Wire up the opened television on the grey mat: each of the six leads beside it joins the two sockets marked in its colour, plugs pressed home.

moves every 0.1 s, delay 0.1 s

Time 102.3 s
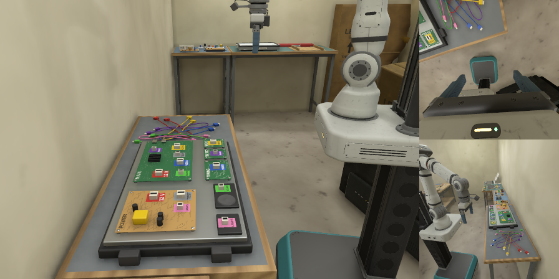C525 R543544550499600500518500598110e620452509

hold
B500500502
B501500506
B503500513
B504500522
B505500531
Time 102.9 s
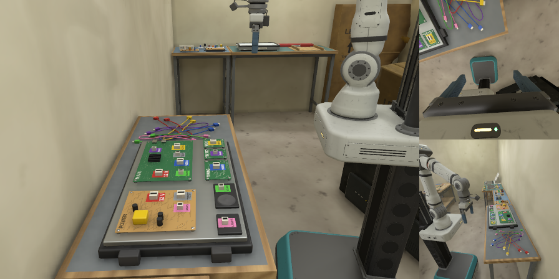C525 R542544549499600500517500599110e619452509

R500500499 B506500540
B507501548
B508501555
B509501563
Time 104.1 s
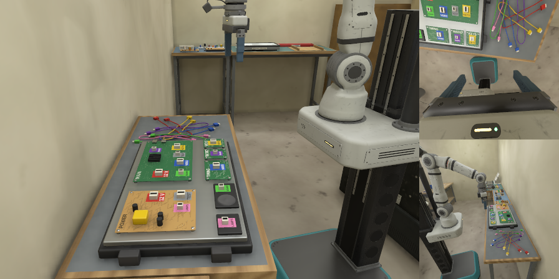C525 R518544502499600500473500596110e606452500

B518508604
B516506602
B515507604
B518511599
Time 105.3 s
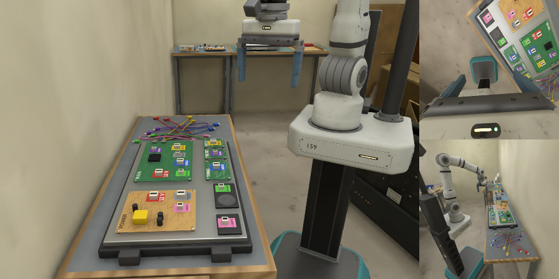C525 R534543412500600499411500546110e596452474

B513510572
B514515564
R504502494 B513516562
B510513561
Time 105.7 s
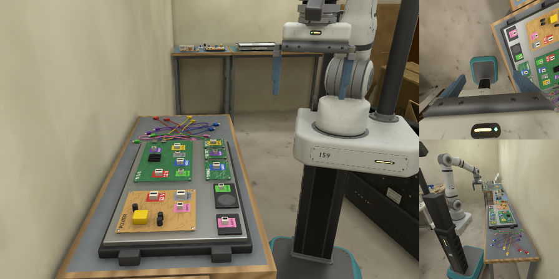C525 R550544390499600500404499527110e597452464

B510516559
B509519552
B506516549
B505517548
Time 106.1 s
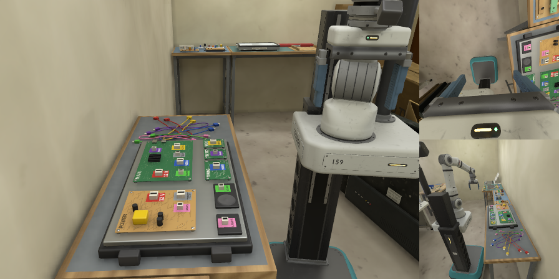C525 R565544376499600500401499510110e598452457

B507521537
R504501495 B504519529
B502519525
B501520522
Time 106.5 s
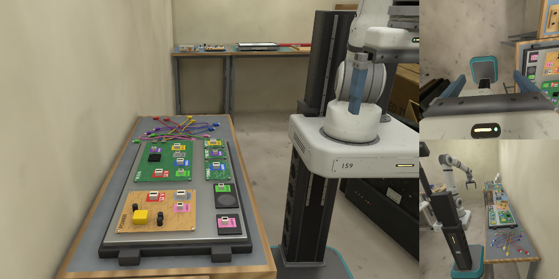C525 R574544369500600500400500499110e600452453

B500520519
B499520516
hold
hold
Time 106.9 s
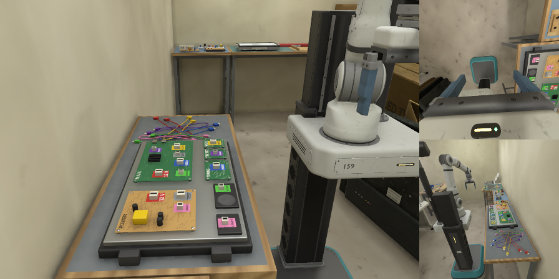C525 R577544368500600499400500496110e600452452

hold
R499500500
hold
hold
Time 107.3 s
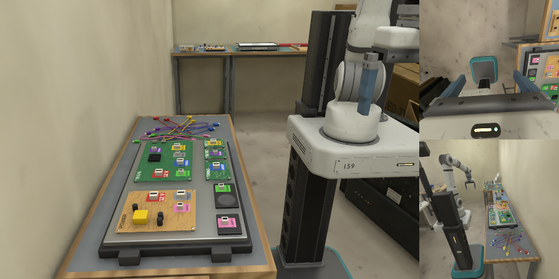C525 R577544368500600499400500496110e600452452

hold
hold
hold
R496501504500500500493 B500500500
R491503509500500500486
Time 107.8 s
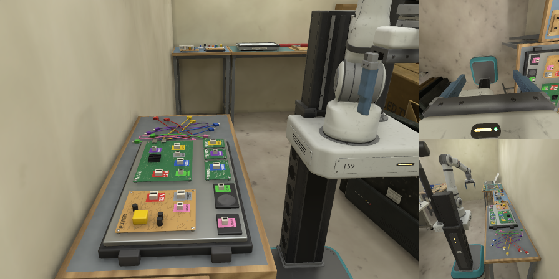C525 R577544368500600499400500496110e600452452

R484506517499502500500
R477509525498505500491
R470512533496508500500
R465514539495511500493
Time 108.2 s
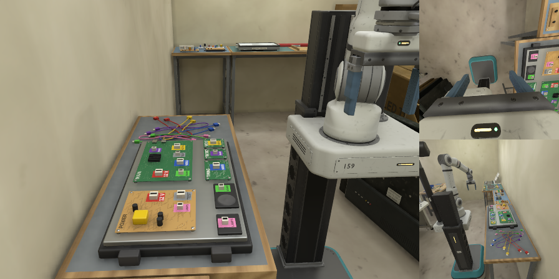C525 R571546375500600498400500499089e601451456

R463515543494513501500
R463516543494514502493
R464516542494514502500
R464515541494514502492
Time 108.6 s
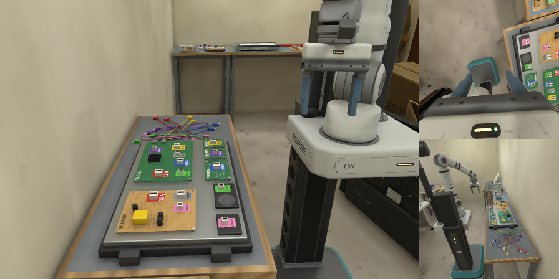C525 R555553393498599489402500517075e607452464

R463515541494515503500
R464515541494515503493
R464516541494515503500
R463516541494515504493
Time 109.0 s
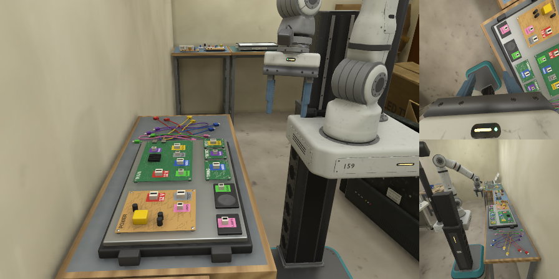C525 R540560411492598480408501538060e610452463

R463516542495515504500
R463517542495515504493
R463518543495515505500
R462518543495516505493
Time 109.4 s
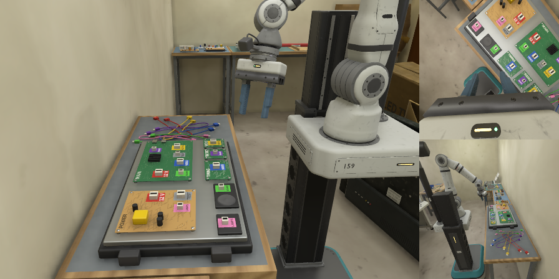C525 R524567429482595474418501558045e603451459

R462517544495516506500
R461518544496516506493
R461518543496516506500
R461518543496516506493
